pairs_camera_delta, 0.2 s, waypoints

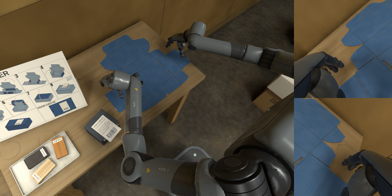R 170 -289 1120, 0 53 85, -65 -65 40, 96, tips 17 -13 122, 29 106 123, 6 107 125, -18 107 121. L -167 -47 964, 0 52 85, 64 65 -40, 96, tips 17 13 122, 29 -106 123, 6 -107 125, -18 -107 121. Base. Camera 1694, 5 -47 -88

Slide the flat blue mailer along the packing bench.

R: position x=+3 y=+13 z=+21 thumb thumb_x=+0 thumb_y=+0 thumb_z=+0 index index_x=+0 index_y=+0 index_z=+0 middle middle_x=+0 middle_y=+0 middle_z=+0 ring ring_x=+0 ring_y=+0 ring_z=+0 | L: position x=+2 y=+15 z=+22 | base forward=+0 left=+0 turn_left=+0.0
